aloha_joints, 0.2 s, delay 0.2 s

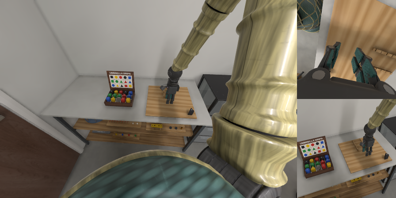R joints 152 19 -13 127 -23 -24 117, 544 -394 111, -2 1 -100, 90 -43 -2, 44. Torso joints 610. Base. Head -24 46. Camera 124 -33 660, 64 -28 -72, -41 -91 0
[2.648, 0.323, -0.228, 2.223, -0.410, -0.410, 2.043, 0.40, 0.610, 0.000, 0.000, 0.000, -0.418, 0.799]

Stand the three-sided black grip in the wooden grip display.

[2.745, 0.392, -0.431, 2.310, -0.494, -0.349, 1.924, 0.40, 0.611, 0.000, 0.000, 0.000, -0.418, 0.799]
